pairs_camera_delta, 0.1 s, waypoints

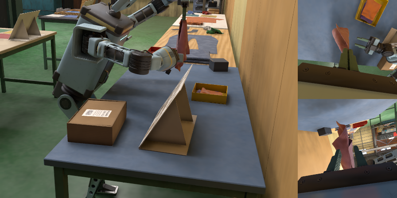R 155 -243 2054, 16 -8 98, -98 -10 15, 35. L 210 -485 2083, -6 98 18, -13 17 -98, 2. Base. Camera 662, 3 -94 -34

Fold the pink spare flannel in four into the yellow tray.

R: position x=+1 y=+0 z=+0 rotation rx=+0.0 ry=+0.1 rz=-0.2 | L: position x=-1 y=-1 z=+0 rotation rx=+0.1 ry=-0.4 rz=-0.1 grip=+3 | base forward=+0 left=+0 turn_left=+0.0
